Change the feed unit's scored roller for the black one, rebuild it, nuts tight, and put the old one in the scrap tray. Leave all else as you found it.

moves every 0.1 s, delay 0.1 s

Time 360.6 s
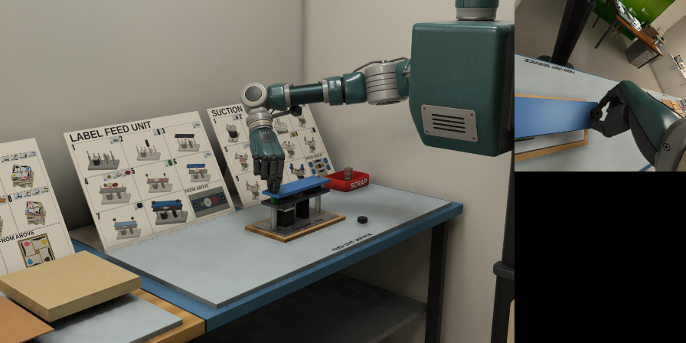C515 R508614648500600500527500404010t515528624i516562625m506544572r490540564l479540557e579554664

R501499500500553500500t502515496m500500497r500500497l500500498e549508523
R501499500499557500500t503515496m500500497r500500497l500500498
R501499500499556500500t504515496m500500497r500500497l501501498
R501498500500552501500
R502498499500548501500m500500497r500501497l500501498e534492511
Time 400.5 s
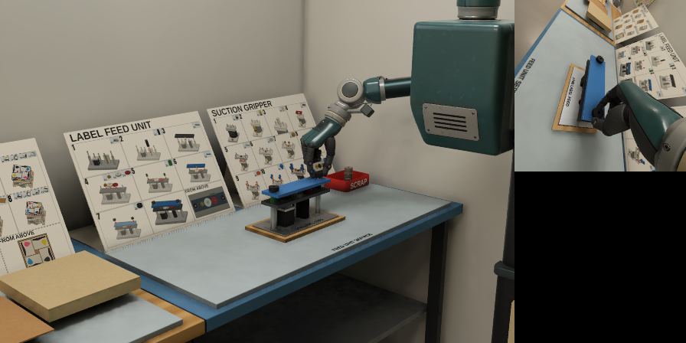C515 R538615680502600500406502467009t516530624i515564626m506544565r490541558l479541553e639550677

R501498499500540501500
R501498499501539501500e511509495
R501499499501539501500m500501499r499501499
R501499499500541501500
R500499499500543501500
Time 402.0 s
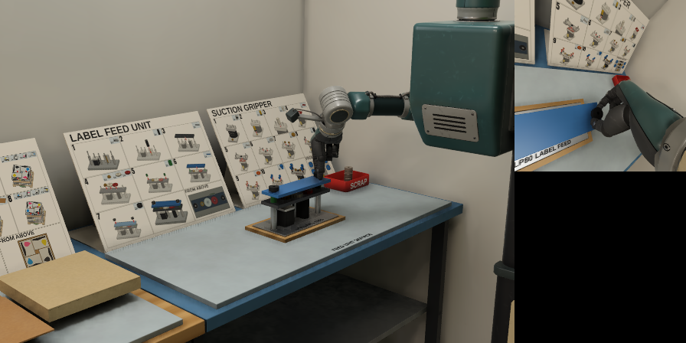C515 R538614680500600501489499599010t516528624i516562625m506545563r490543556l478542551e623567672

R500499499500494500500t500499500i500501500
R500499499500476500500t500499500
R500499499500456499500t500498500i500501500
R501499498500445499500t499498500i500502500e544473506
R500499498500443500500t499496500i500506500m500500501r500500501l500500501
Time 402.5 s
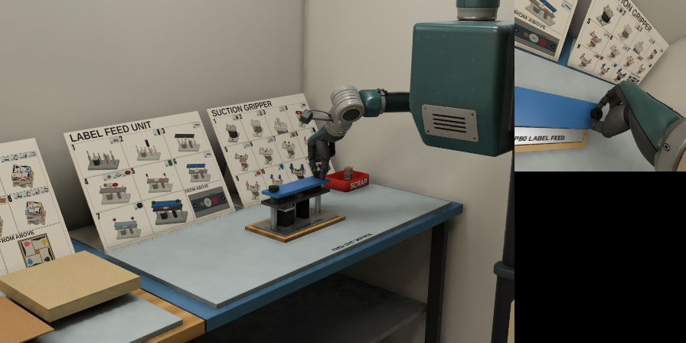C515 R539614680501600500449500586015t517525625i516564626m506545563r490543556l478542551e631563673

R499498497500447501500t499498500i499506500m500499505r500498504
R499499497500453501500m500498507r500499503l501498505e518477503
R499499498500457501500m500499507r500498506l500499503
R499498499500459501500m500500506r500499505l501497504
R500499499500461500500m500501504r500500504l501498503
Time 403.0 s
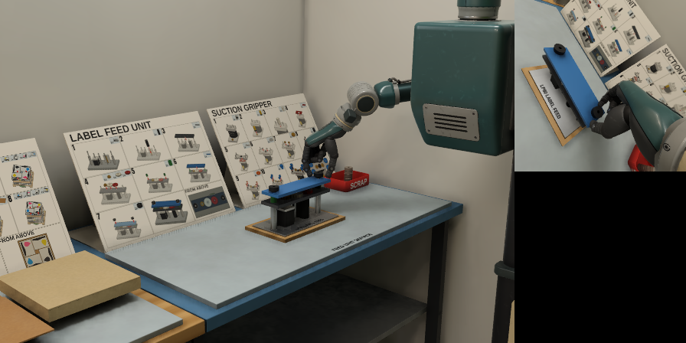C515 R539615680502600501400501509019t516523625i515571626m506543571r490540562l478540556e643550676

R499499499500462500500i500499500m500500502r500500502l501499503
R499499498499460500500m500500501r500500502
R499498498499458501500m500500501r500500502
R499499498500454500500l500500501
R500500497500449500500r500500501
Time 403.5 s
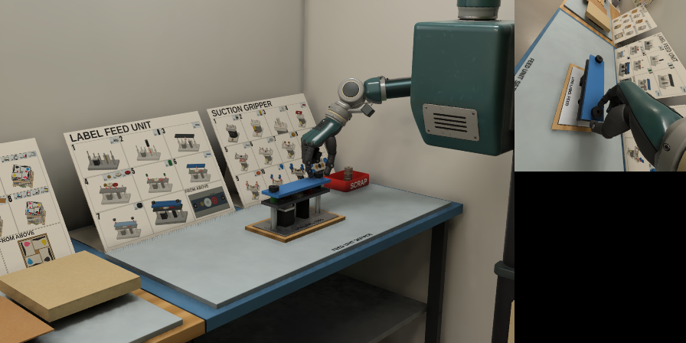C515 R539614680501600501420501440019t516523625i515570626m507543574r490541566l479539559e634552677

R499500497500444500500t499506500i500494500e448503502
R500500497501443500500
R500500498501442499500t500505500i500494500
R501500498501442499500t500505500i500498500
R501500498501454499500t500505498i501493498l500501500
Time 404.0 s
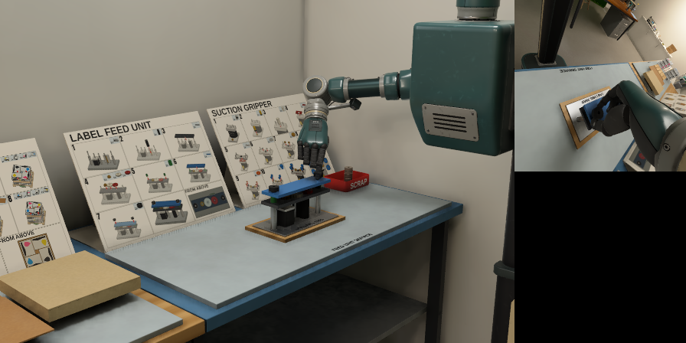C515 R538614680499600500499500400012t515528625i515565626m507543574r490540566l479538559e613553677

R501500498501475498500t501511497i502488497m500500497r500500497l500501498e474494496
Rt500516495i502484495l501500497
R501499499501501499500i502486495m500500497r500500497l501501497
R501499499501516500500t501517495i503485495m500500497r500500497l501501498
R500499499501537500500m500500497r500500497l501501498
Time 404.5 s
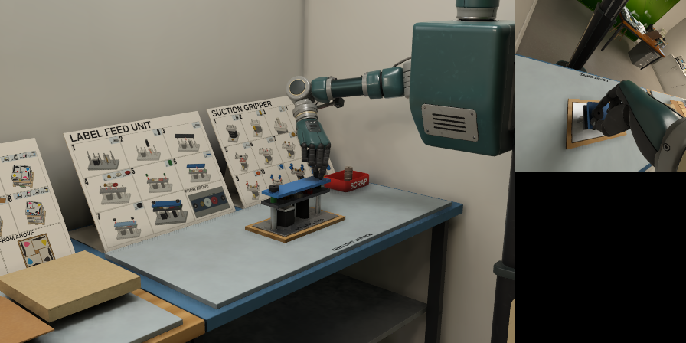C515 R538614679501600500522500403009t515529624i515563625m507543570r490540562l479540556e603552675

R500499500500552500500m500500497r500500497l500500498
R501499500500557501500e553503505
R501499500500558501500i501485495m500500497r500501497l500500498
R501499500500558501500
R500498501500555501500t505515496m500500497r500501498l500501498
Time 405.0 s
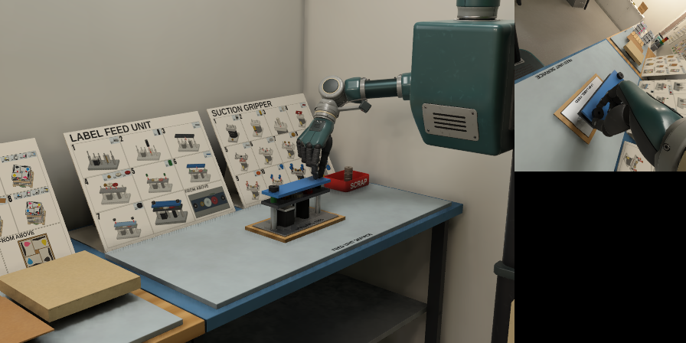C515 R538615679501600500440501420009t514530624i516563625m507543566r490541559l479540553e624553677

R500498501500549501500e537489498
R500498500500545501500m500501498r499501498
R501498499501542501500
R501498499501540501500
R501499499500539501500t500514496m500501499r500501499l500501499e508504497
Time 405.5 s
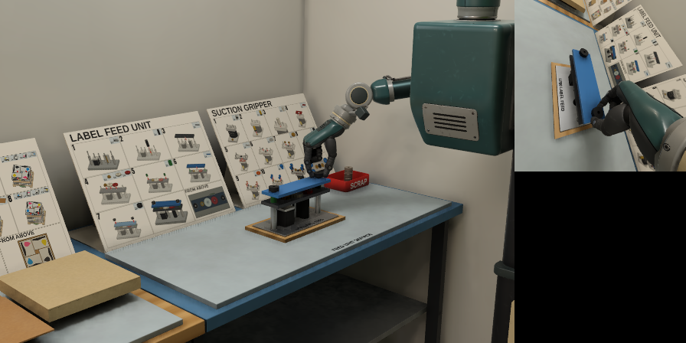C515 R538615680501600500400501491009t517530624i515564625m507544563r490542556l478541551e641549677

R501499499500540500500
R501499499501541500500
R500499499501544500500
R500499499500549501500
R500499500500555501500
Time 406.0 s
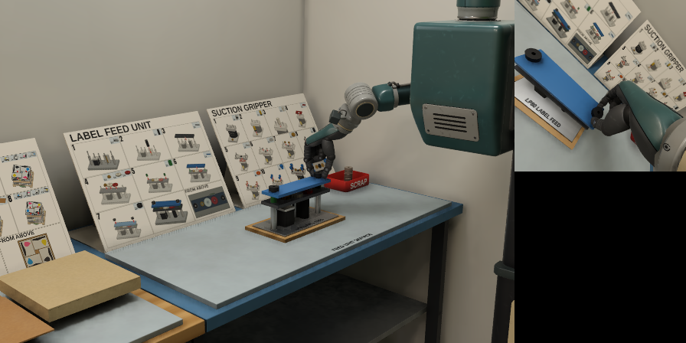C515 R538615680501600500427501569010t516530624i515564625m507545562r490543556l478542551e639556675

R501499500500557500500
R501499500500552500500t501511497i502489497e456520495
R501499499501531499500t500504499i500497499
R501499499501504499500t500501500i500501500
R501499499500474499500t501500500i500502500
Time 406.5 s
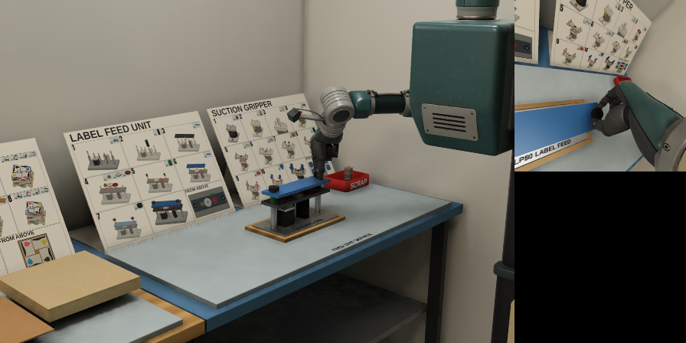C515 R538614680500600500484500599012t516528625i515564625m507545562r490543556l478542551e625564673

R501499499500453499500t501499500i500503500
R500499499501444499500t500499499i500503500e542475505
R499499498501444500500t498496499i500505500m500499502r500499502l500499501
R499499498500449500500m500499507r500499504l500498504e527474503
R499499497499454501500m500498507r500497504l501497504
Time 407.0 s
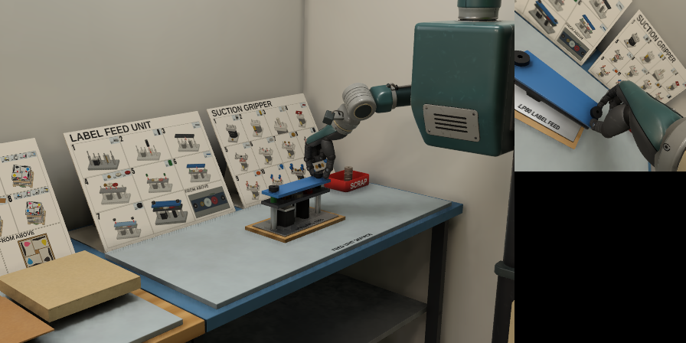C515 R539615680502600501414501550018t516524624i515569625m507544565r490542558l478541552e642553675

R499499498499458501500t499499500m499499507r500499505l501499505
R499499498500461501500t499500500m499500505
R500499499500462501500m500500502r500500503l500500503
R500499499500462501500m500500502r500500502
R499499499500461500500m500500502r500500502l500500502
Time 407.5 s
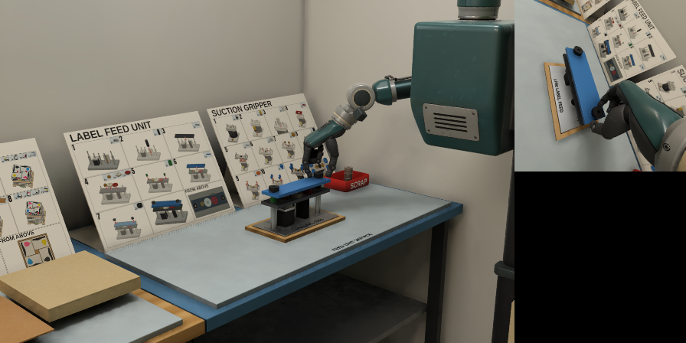C515 R539615680501600501402501482019t515523624i515570625m506543572r490540563l478539558e641549677

R499499498500459500500r500500502
R499499497500454500500r500500502e469507503
R500499497500448500500l501500501
R499499498500444500500t500504500i500495500
R499500498500443500500e443502499
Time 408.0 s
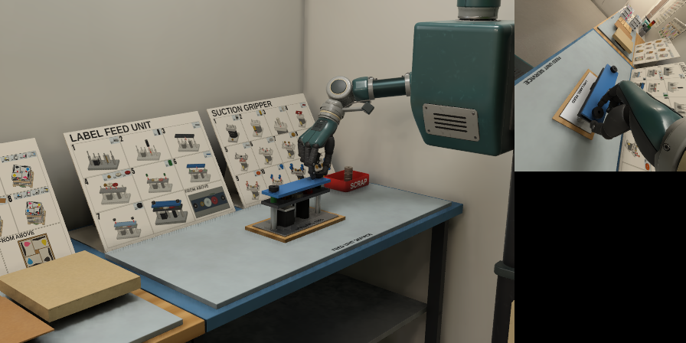C515 R539614680500600500441500419019t515523624i515570625m506543574r490540566l479539559e629552678

R500500497501443499500t500504500i500495500
R501500497501442499500t500503500i500495500
R501500498501454499500t500503500i499500500
R501500499501475499500t500499500i500499500
Rt500505499i501494498m500500499r500500499l500500499
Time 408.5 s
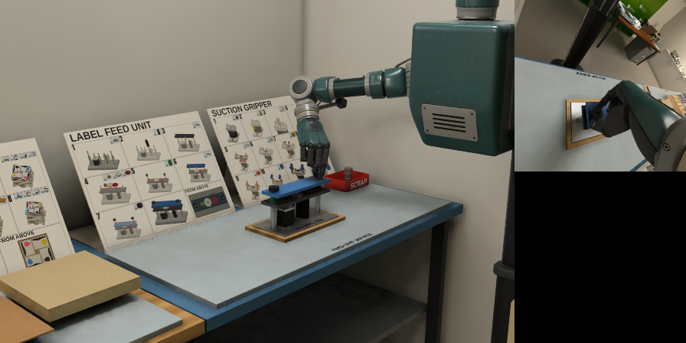C515 R538614679500600499530499404012t516527624i515565626m506543574r490540566l479539560e602551675

R502500499501501499500t500511497i502488496m500500497r500500497l500500497
R501500499501516499500t501515496i502485495e509499503
R500500500501537500500m500500497r500500497l501500497
R500499500500552500500t502514496m500500497r500500497l501501498
R501499500500557501500m500500497l501501498e554503505
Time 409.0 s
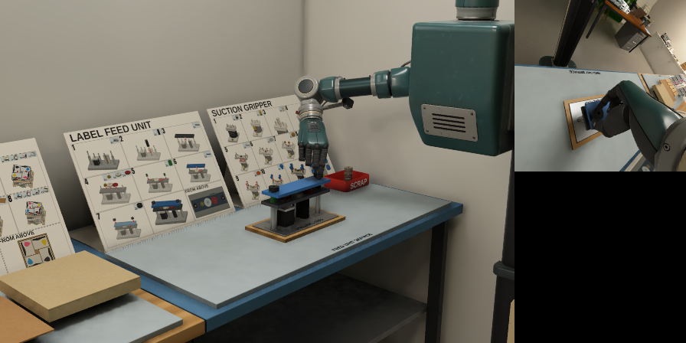C515 R538614679501600501497501400009t514529624i515563625m506543571r490540562l479540556e607551676

R500499501500558501500m500500497r500500497l500500498
R500498501500558501500m500500497l500500498
R501498500500555501500m500500497r500501497l500500498e548492498
R501498500500549501500
R501498500500544501500t503512497m500500497r500501498l500501498
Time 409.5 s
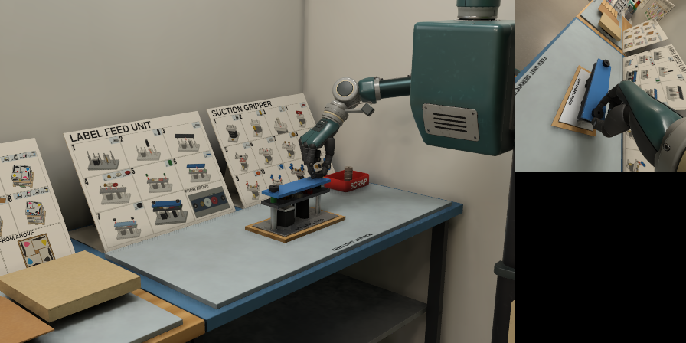C515 R538615679501600500415501448009t515530623i515564625m506544566r490541558l479540553e633551677

R501499500501541501500
R501499499501539501500
R501499499500537501500m500501499r499501499l500501499e511510495
R501499499500538501500
R501499499500541500500
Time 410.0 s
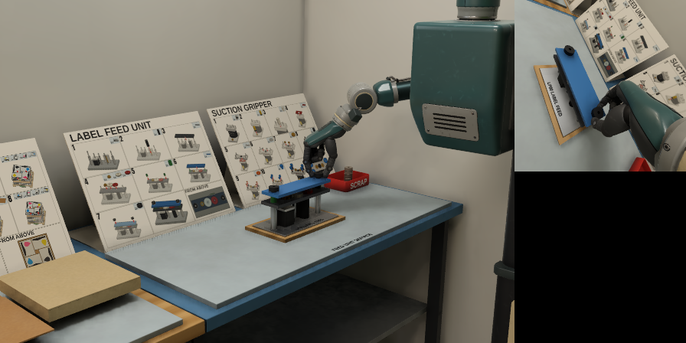C515 R538615680501600499401501516009t516530624i515564625m507544563r490542556l478542551e643549676

R501499499501544500500
R501499499501549500500
R500499499501554500500
R500499499500557500500
R501499500500555500500e455522495
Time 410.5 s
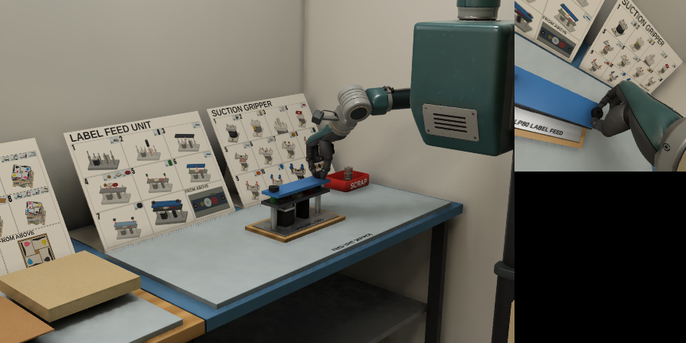C515 R538615680500600499457501590010t517529624i515563625m507544563r490542556l478542551e632562674

R501499499501537500500
Rt500514496m500501500r500501500
R501499499500503499500
hold
hold
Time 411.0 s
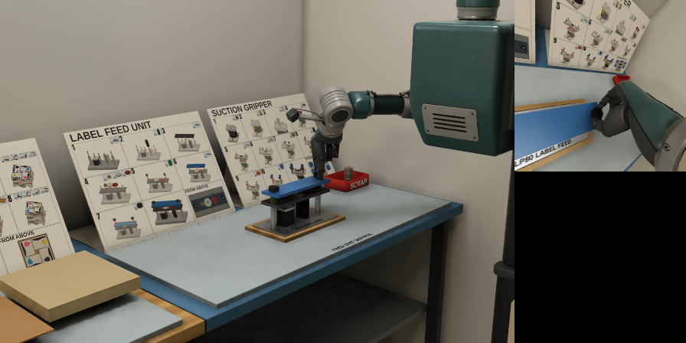C515 R538614680500600500489500599010t516529624i515562625m507545563r490543556l478542551e624566673

R501499499501498500500t501511497i502489497
R501499499501492500500t500504499i500496499
R500499499500474500500t500499500i500501500
R500499499500454499500i500501500e539479506
R501499499500443499500t499499500i500502500
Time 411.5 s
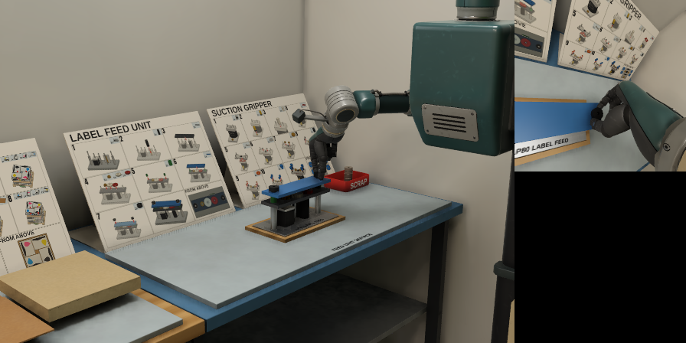C515 R538615680501600500456500590013t517527624i515564625m507545563r490543556l478542551e632562674

R500499498500442500500t499498500i500502500
R499499497500448501500t499497500i500503500e527474503
R498499497500454501500
R499499498500458501500
R499499498500460501500
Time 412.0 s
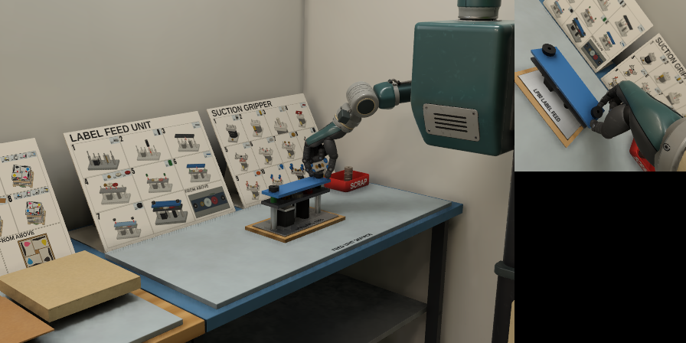C515 R539615680502600500403502523018t516524624i515568625m507545563r490543556l478542551e643550676

R500499499500462501500
R500499499500462501500
R500499499500460500500
R499499498500458500500
R499499497500455500500t499505500i500496500m500498512r500497510l501497509
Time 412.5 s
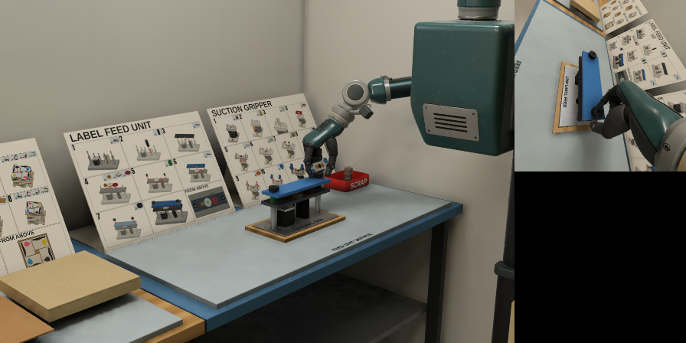C515 R539615680501600501411501454018t516524624i515568625m507545563r490543556l478542551e637551677

R500500497500449500500e459506503
R500500498500444500500t500505500i500501500
R500500498501442500500t500504500
R500500498501452500500t500504500
R500500498501472499500t500502499i501496499
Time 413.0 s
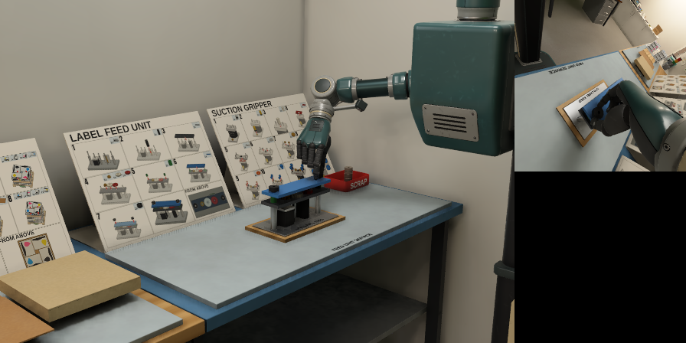C515 R538614680500600500477500403012t516529625i515568625m507543575r490540566l479539560e618553677

Rt500511497i502488497m500500497r500501498l500500498
R500500498501501499500t500518494i502481495r500500497
R500499498500513500500t500521493i502481494m500500497l501500497e510498502
R500499499500531500500t500518494i502484495m500500497r500500497
R499499500500545500500t501520494i503484495m500500497r500500497l501501497
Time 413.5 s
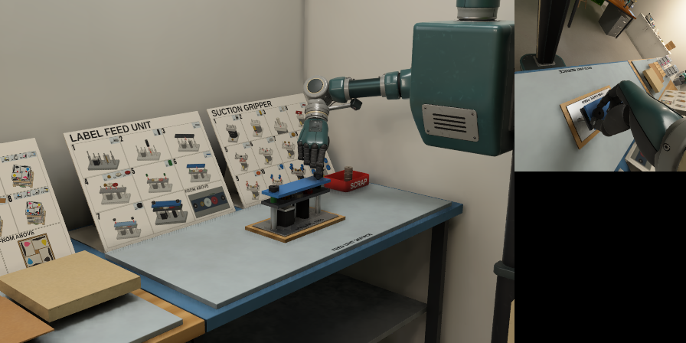C515 R539615680501600500472500404009t516530624i515564625m507543571r490540563l479539557e617552677

R499499500500550501500t500517495i502485496m500500497r500500497
R500499500501550501500t501519494i502483495m500500497r500500497l500500498e545494499
R500499500501550501500t500517494i501485495m500500497r500501497l500500498
R499499501500547501500t501519493i503481493m500500497l500500498
R499499501500543501500m500500497r500501498l500501498
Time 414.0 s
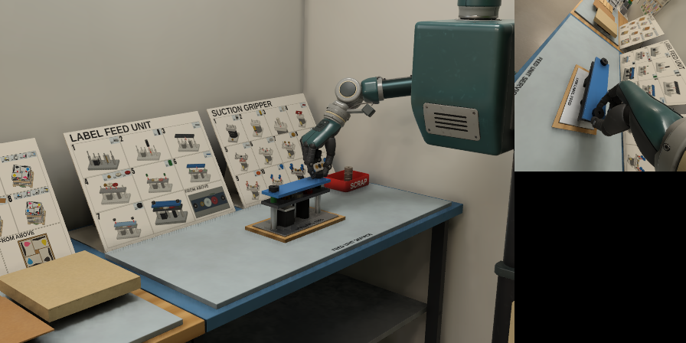C515 R539615679501600500408501460009t517530624i516565625m507544566r490541558l479540553e638550677

R500499501500539501500r500501498
R500499500500538501500m500501498l500501499e514504496
R500499500500538500500
R501499501501540500500t501517495i501486496m500501499r500501499l500501499
R501499501501543500500t501519494i501483495
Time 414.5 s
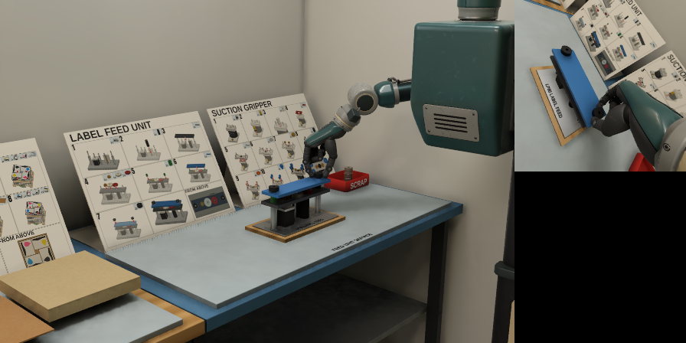C515 R538615679501600500404501529009t517530624i517564625m507545563r490542556l478541551e643552676

R501499501500547500500t500514496i500488496r500501499
R501500501500550500500t500515495i501486495
R501500501501551500500t500518494i501484494
R501500501501551500500t500520493i502482494
R502500501500549499500t500517495i502486496
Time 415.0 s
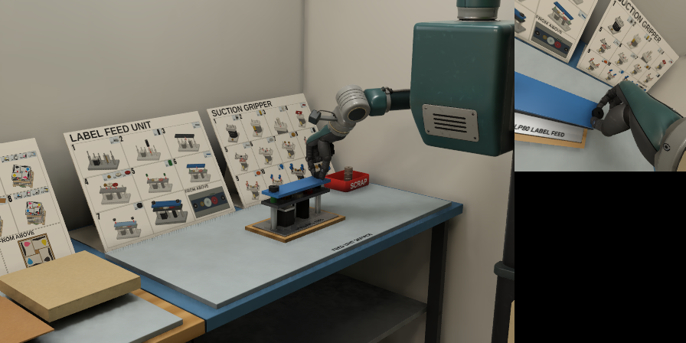C515 R538615679500600500452500588010t517530624i515564625m507545563r490542556l478542551e635560674

R502500500500531499500t500507499i501495499
R502500500501508499500t499500500i500501500
R502500500501481499500t500499500i500502500
R502500499500461499500t500499499i500503500
R501500499500450499500t499500499i500503500e540477505
